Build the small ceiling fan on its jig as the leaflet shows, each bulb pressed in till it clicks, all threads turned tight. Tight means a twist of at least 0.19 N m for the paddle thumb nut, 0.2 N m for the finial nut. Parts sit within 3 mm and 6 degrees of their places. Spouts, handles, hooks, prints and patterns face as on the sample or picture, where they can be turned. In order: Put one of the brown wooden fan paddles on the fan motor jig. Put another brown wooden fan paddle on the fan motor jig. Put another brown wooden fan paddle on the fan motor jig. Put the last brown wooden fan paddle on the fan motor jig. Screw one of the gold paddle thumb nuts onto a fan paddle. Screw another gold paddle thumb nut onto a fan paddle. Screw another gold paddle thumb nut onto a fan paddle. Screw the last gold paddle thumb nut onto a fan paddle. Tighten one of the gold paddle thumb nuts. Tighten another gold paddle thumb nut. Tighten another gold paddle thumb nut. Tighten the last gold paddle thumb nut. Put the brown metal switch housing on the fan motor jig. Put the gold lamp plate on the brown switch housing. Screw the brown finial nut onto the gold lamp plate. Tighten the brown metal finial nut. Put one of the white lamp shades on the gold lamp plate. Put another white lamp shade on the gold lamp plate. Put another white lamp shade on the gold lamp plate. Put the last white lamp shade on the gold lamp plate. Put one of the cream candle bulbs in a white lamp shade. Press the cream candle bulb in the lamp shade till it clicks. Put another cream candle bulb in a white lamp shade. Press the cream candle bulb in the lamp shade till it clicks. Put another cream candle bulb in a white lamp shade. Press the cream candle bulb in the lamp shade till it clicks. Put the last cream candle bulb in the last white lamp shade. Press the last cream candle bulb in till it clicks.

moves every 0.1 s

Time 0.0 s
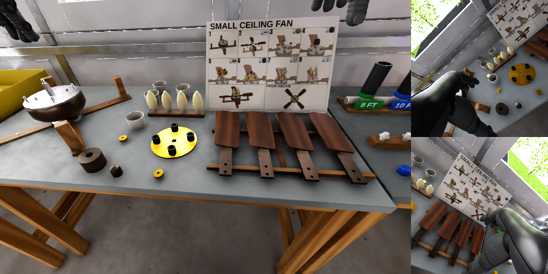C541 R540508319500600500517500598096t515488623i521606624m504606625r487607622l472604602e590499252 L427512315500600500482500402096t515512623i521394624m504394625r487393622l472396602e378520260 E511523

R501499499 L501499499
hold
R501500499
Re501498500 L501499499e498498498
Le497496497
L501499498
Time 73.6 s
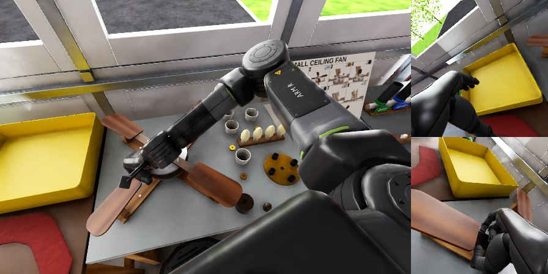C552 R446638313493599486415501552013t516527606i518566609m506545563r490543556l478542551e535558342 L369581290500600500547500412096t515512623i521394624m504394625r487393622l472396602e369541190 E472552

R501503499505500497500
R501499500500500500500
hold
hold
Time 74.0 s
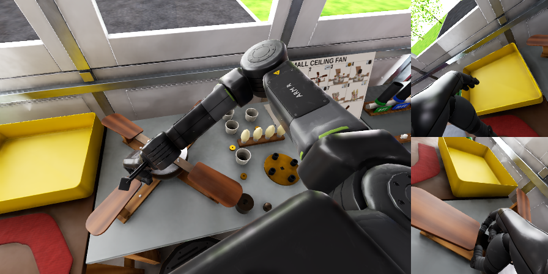C552 R447638313493599487415501552013t516527606i518566609m506545563r490543556l478542551e535558342 L369581290500600500547500412096t515512623i521394624m504394625r487393622l472396602e370541190 E472552

hold
hold
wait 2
R501498500498500501500t502509496i502487494
R502497500496499503500
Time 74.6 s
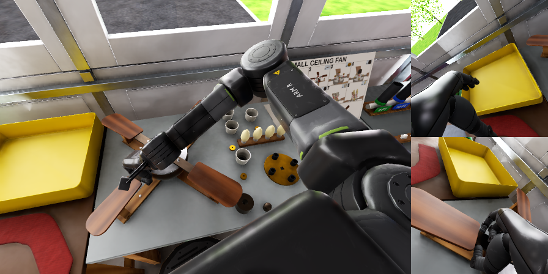C552 R447638313493599486415501552013t516527606i518566609m506545563r490543556l478542551e535558342 L369581290500600500547500412096t515512623i521394624m504394625r487393622l472396602e370541190 E472552

hold
R502499499500500500500
R501501498503500498500
R501502498504500498500
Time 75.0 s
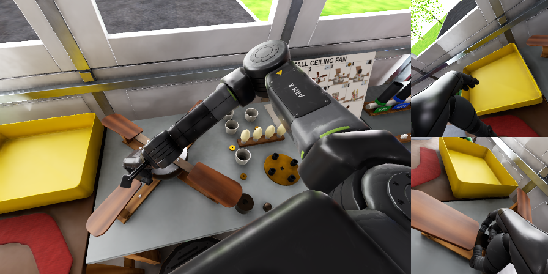C552 R447638312492599485415501552013t517527606i518566609m506545563r490543556l478542551e535558342 L369581290500600500547500412096t515512623i521394624m504394625r487393622l472396602e369541190 E472552

R501502499504500498500
R501501499503500498500
R501501499503500498500
R501502499503500498500
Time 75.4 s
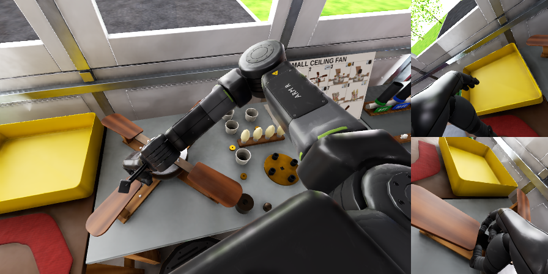C552 R447638312495599489415501552013t517527606i518566609m506545563r490543556l478542551e533558342 L369581290500600500547500412096t515512623i521394624m504394625r487393622l472396602e370541190 E472552

hold
R501501499501500499500
hold
hold
